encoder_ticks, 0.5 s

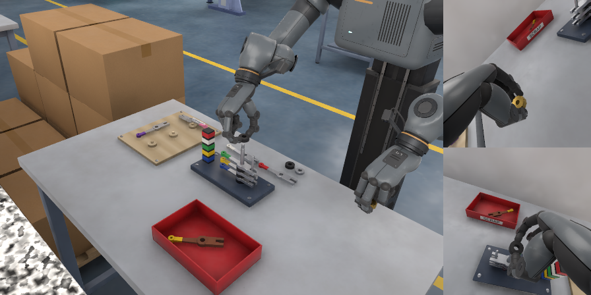R joints 33 20 -36 103 20 -81 61, 605 -7 140, -4 32 -94, 100 -7 -7, 11, tips 18 27 108, 25 64 109, 6 45 63, -14 43 57. L joints 78 95 -122 131 9 -36 99, 475 279 76, 1 0 -100, -100 4 -1, 21, tips 17 -27 123, 25 -65 125, 6 -64 125, -14 -42 56. Torso joints 690. Base. Camera 1130 561 619, -53 -65 -55, -78 62 2
2421,2270,1634,3221,2270,1127,2747,11,18,27,108,25,64,109,6,45,63,-14,43,57,2933,3131,661,3539,2154,1643,3178,21,17,-27,123,25,-65,125,6,-64,125,-14,-42,56,690,0,0,2048

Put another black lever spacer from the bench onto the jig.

2405,2278,1614,3199,2261,1171,2752,0,19,29,107,25,57,106,6,45,64,-13,42,57,2933,3131,661,3539,2154,1643,3178,6,19,-42,119,25,-56,122,5,-57,122,-13,-42,56,691,0,0,2048
